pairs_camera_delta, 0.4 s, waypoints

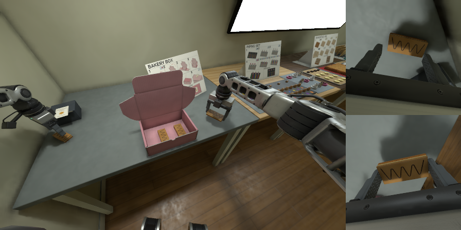R 236 -5 637, 0 71 70, 76 46 -46, 89. L -566 74 559, -1 71 70, -92 -28 28, 80. Base. Camera 1297, 0 -72 -70

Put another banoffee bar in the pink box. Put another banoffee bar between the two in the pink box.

R: position x=-65 y=-24 z=-87 rotation rx=-0.6 ry=+6.2 rz=+6.0 grip=-9 | L: position x=+0 y=-22 z=-22 rotation rx=-0.3 ry=+0.3 rz=-0.3 | base forward=+0 left=+0 turn_left=+0.0
